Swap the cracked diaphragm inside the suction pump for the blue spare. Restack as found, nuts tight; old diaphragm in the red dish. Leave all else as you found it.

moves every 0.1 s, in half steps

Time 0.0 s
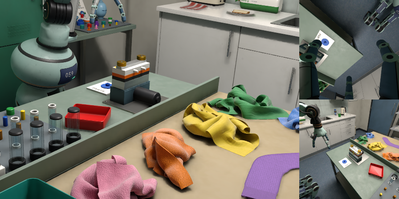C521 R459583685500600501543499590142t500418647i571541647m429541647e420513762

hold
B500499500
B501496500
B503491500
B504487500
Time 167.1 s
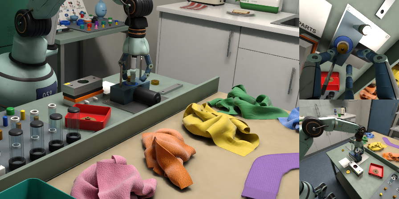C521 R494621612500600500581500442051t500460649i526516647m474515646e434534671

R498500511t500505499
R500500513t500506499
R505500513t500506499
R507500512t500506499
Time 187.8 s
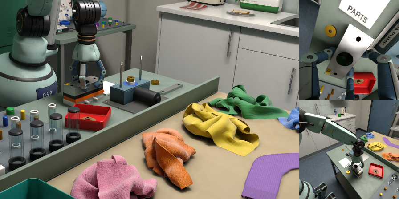C521 R453628609500600500581500441061t500455646i529521645m472521645e417521675

R503480501t500521496i490484496m509485496
R510458503i491484496m507484497
R530434506
R548418509i493484496m506484496
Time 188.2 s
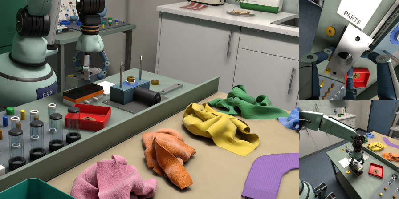C521 R456620609500600500581500441061t500454647i528520645m472520645e416520677

R561418513i494484496
R568422515
R573430517t500523495i495484496m505485496
R579434517
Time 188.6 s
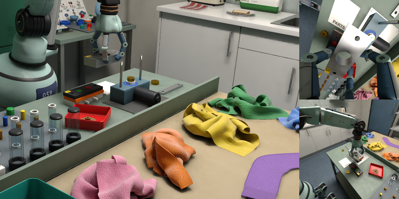C521 R472602613500600500581500441061t500453647i528519645m472519645e419520680

R581442516i496483497m504485497
R583452516
R577470516i497483497m503484497
R565494514
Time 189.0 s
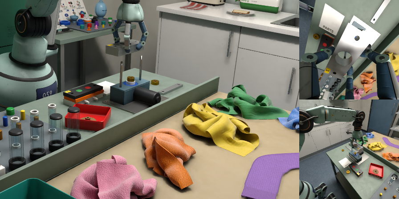C521 R488594616499600500581500441061t500453647i529519646m472519645e426525677

R542516510
R519528504
R505520502
hold
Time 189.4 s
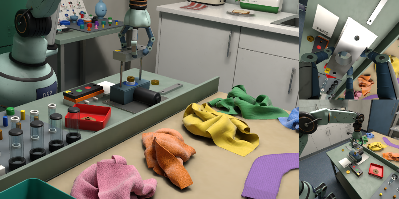C521 R494598617500600500581500441061t500452647i529518646m472518646e430528676

hold
hold
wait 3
R499498498
R499502498
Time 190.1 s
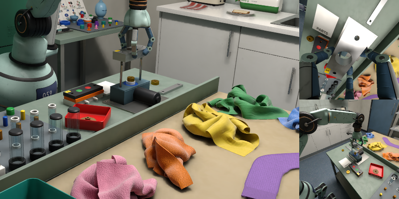C521 R494599617500600500581500441061t500452647i529518646m472518646e430528676

R500506500
R500508500
R500508500
R500506500
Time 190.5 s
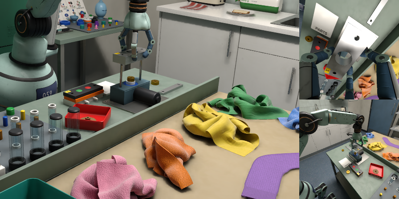C521 R494601617500600500581500441061t500452647i529518646m472518646e430528676

R499506503
R499508503
R500508500i496484496m502484497
R499506498
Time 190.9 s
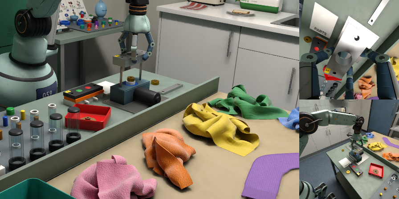C521 R494603617500600500581500441061t500452647i529518646m472518646e430528676

R500506500
R498504501
R498502501
hold
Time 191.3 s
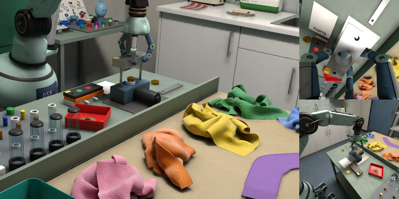C521 R494604617500600500581500441061t500452647i529518646m471518646e430528676

hold
R500520500
R500546500
R500560500
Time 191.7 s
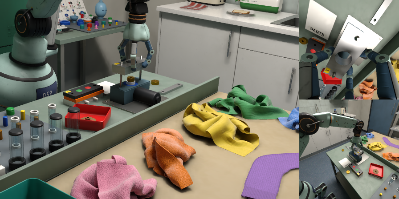C521 R494611617500600500581500441061t500452647i528518646m471518646e431529675

R500560500
R500556500
R500544500
R500522500
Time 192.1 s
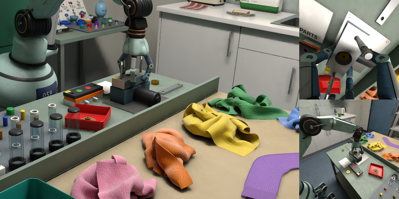C521 R494623617500600500581500441061t500452647i528518646m471518646e433532674

hold
R498500501
hold
R500502500t500518497i495492498m504492498
R500502500t500506499i499496499m501496499
Rt500499500i501500500m499500500
Rt500496500i503501500m497501500
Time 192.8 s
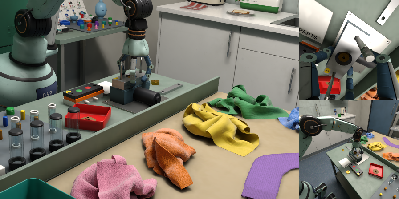C521 R494623617500600500581500441063t500450647i529520646m471519646e434532673

R500498500t500495500i505502500m495502500
R498482501t500488499i520509500m480509500
R493466498t500490500
R470462494t500497500i513506501m487506501
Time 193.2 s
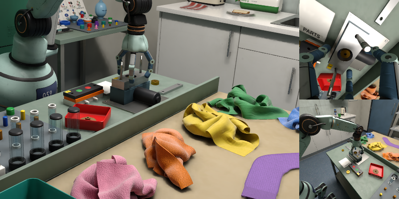C521 R492618617500600500581500441095t500439647i545527646m455527646e432531674

R444466489t500505500
R419474484
R405486480i500499500
R397498477
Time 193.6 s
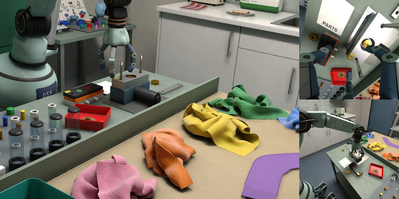C521 R474614613500600500581500441094t500445646i547528647m452528647e423524677

R400510478
R405526480
R419542484
R444550489
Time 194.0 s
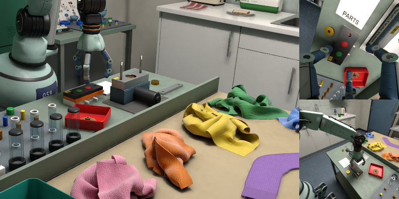C521 R455621609501600500581500441094t500445646i547527647m452528647e416520677

R472546494
R490528497
hold
hold
R500500500
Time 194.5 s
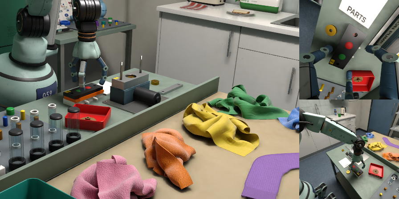C521 R453626608500600500581500441094t500445646i547527647m452528647e416521675

hold
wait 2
R501514502
R501528502
R501532502
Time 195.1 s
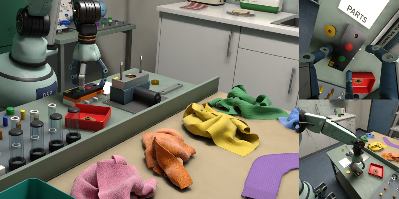C521 R453629608500600500581500441094t500445646i547527647m452528647e417522674

R501528502t500505500i495497500m505497500
R500514500t500511500i490494500m510494500
R500504500t500511500i490494500m510494500
Rt500512500i490494500m510494500
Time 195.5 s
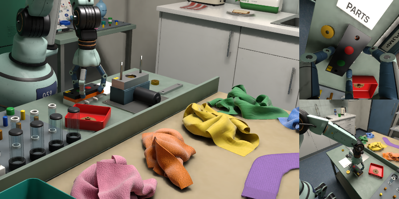C521 R453632609500600500581500441077t500453647i540523647m460524647e418523673

Rt500501500i498499500m502499500
Rt500505499i494496499m506496499
Rt500509498i489492497m510492497
Rt500511498i488491497m511491497
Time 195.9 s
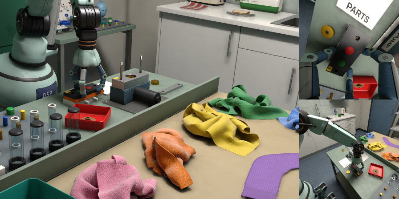C521 R453632609500600500581500441071t500454647i536522646m464523647e418523673

Rt500515498i488490497m512490497
Ri491490498m509490498
R502490499i492489498
R506470500i493489498m507490498
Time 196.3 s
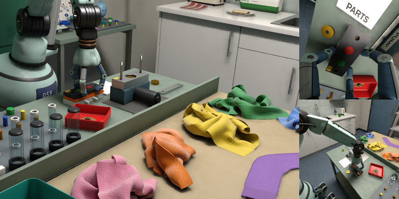C521 R453631609500600500581500441066t500454647i532521646m467521646e418523673

R517448504
R536428510t500515497i494488497m506489498
R554420512
R563422513
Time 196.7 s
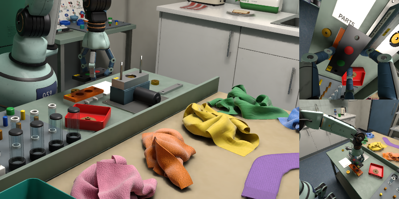C521 R462615611500600500581500441066t500454647i533520646m467521646e417520678

R570426514i495489498m504489498
R572430516
R577434516
R579442517i496488498m503490498
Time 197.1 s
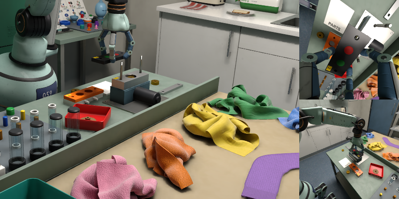C521 R479600614500600500581500441067t500453647i533520646m467520646e421521679

R582454518
R574478515
R556500513
R533522507
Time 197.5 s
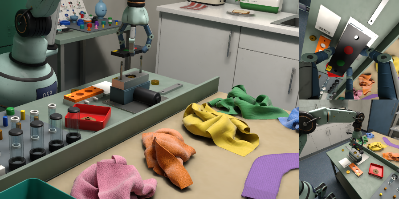C521 R493597617499600500581501441067t500453647i533520646m467520646e429527677

R513528501
R503516501
hold
hold
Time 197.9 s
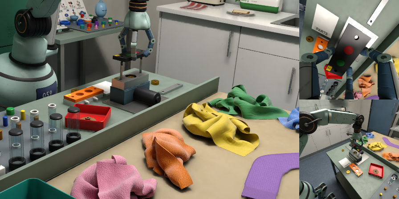C521 R494600618500600500581500441067t500453647i533520646m467520646e430528676

R499500498
R499502498499502498500
R500504500
R501506502
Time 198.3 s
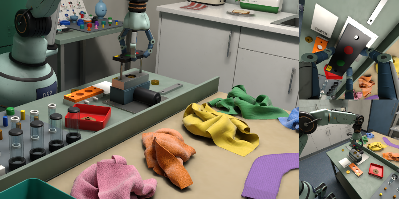C521 R494601617501600500580499441067t500453647i533520646m467520646e430528676

R500508500
R500510500
R500510500
R500510500
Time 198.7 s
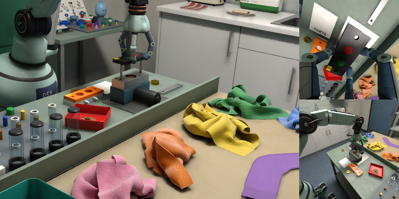C521 R494603617501600500581499441067t500453647i533520646m467520646e430528676

R500510500
R500510500
R500510500
R500510500
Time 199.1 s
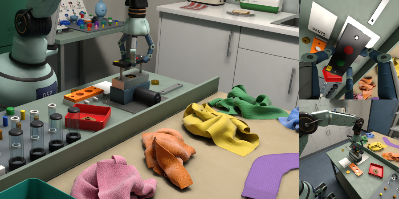C521 R494606617501600500581499441067t500453647i533520646m467520646e430528676

R500508500
Ri496489498m502489498
hold
hold
R500524500501500502500
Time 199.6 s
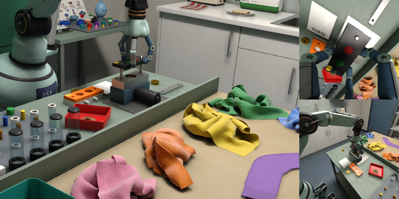C521 R494606617501600500581499441067t500453647i533519646m467520646e430528676

R500548500
R500554500
R500544500
R500528500
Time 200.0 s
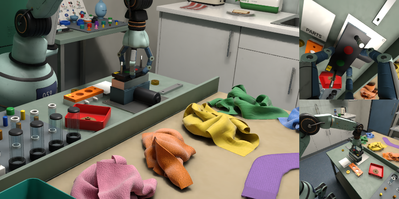C521 R494616617500600500581500441067t500453647i533519646m467519646e432530674

Ri489493497m511494497
hold
hold
R500500500m507491498
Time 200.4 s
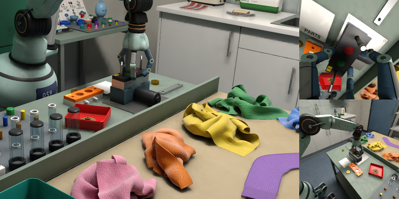C521 R494618617500600500581500441064t500454646i530521646m470521645e432531674

Ri493491498m505490498
hold
hold
R500500500500500500500i494490498m505489498
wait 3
R500502500t500511499i496494499m504494499
Rt500503500i499498500m501498500
R502502499t500499500i501501500m499501500
R502500499t500497500i503501500m497501500
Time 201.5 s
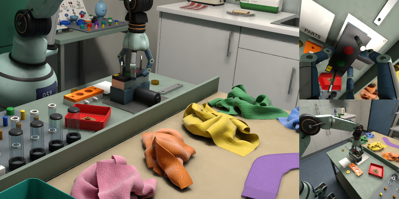C521 R494618617499600500581501441066t500452647i530521646m469522646e433531674

R500484500t500495500i506503500m494503500
R496464500t500488500i518508500m482507500
R477454496t500490500i515506501
R453458490t500497500m489504501
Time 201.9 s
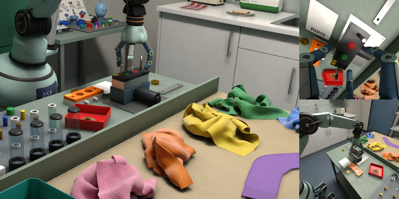C521 R490610617500600500581500441094t500441647i545528647m454527646e430529675

R430470484t500503500i504500500
R414488481
R409504481m500499500
R409518481
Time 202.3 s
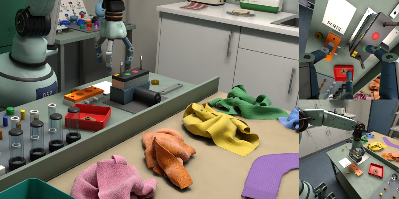C521 R472609613500600500581500441094t500445647i547527647m453528647e421522678

R414534481500498500500
R423546482
R434562484
R451572489
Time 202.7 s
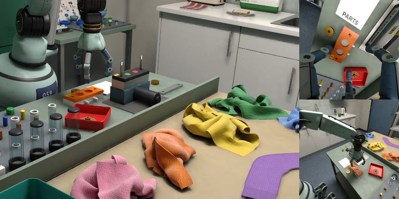C521 R457618609501600500581500442093t500445647i547527647m453527647e416520677

R472564494
R489548498
R496526500
hold
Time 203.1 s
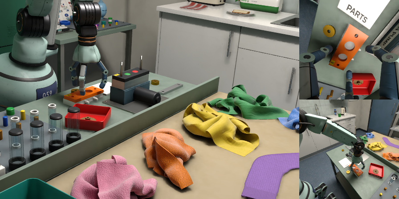C521 R453629608500600500581500442093t500445647i547527647m453527647e417522674

hold
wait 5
R499500498
hold
hold
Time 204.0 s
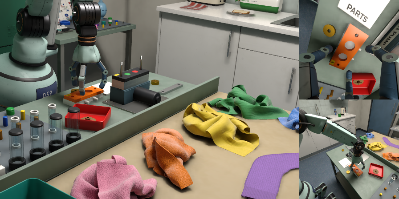C521 R453629608500600500581500441093t500445647i547527647m453527647e417522674

hold
R502514499
R504526499
R503530497
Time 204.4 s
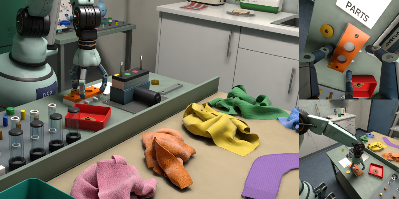C521 R453633608500600500581500441093t500445647i547527647m453527647e418523673

R502526499t500505500i495497500m505497500
R500516500t500511500i490494500m510494500
Rt500511500i490494500m510494500
R500500500498502501500t500511500i490494500m510494500
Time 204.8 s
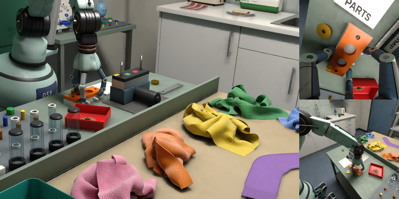C521 R453636608500600500581500441076t500453647i539523647m461523647e419524671

Rt500501500i498499500m502499500
R500500500500500500500t500505499i494496499m506496499
Rt500506498i494495498m506495498
Rt500512498i490492498m510492498
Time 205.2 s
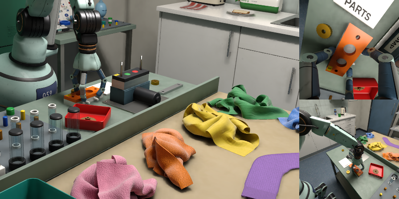C521 R453636608500600500581500441071t500454646i536522646m464522646e419524672

Rt500513498i490492498m510492498
R500496500t500515498i490491498m510491498
R501478502t500516497i491490497m509490497
R503454501t500514498
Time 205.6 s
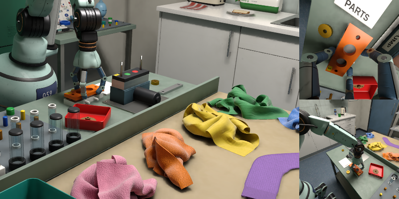C521 R454632608500600500581500441067t500454647i533521646m467521646e418523672

R512428504
R524408506i493489498m506489498
R538406509
R552410513i495489498
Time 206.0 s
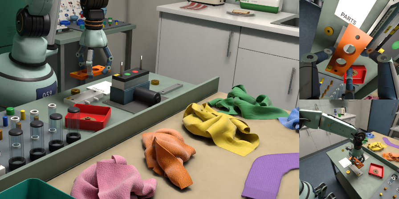C521 R458616609500600499581500441066t500454647i532521646m467520646e416519678

R565418514
R577428516
R584442519i495489498m505490498
R591454521
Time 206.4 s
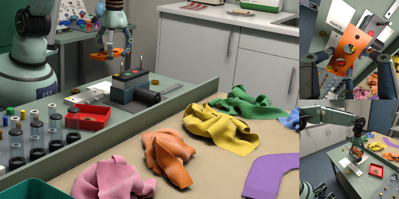C521 R477598613500600500581500441066t500453647i533520646m467520646e420521679

R593474520i496489498m504489498
R586494519
R561516513i489493497m510493497
R530528506
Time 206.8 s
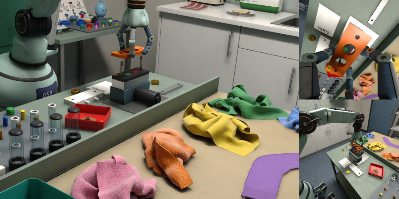C521 R492598617499600500581500441066t500453647i532520646m467520646e429527676

R510520503
Ri493492497m509491497
R500500500
Ri495490498m507491498
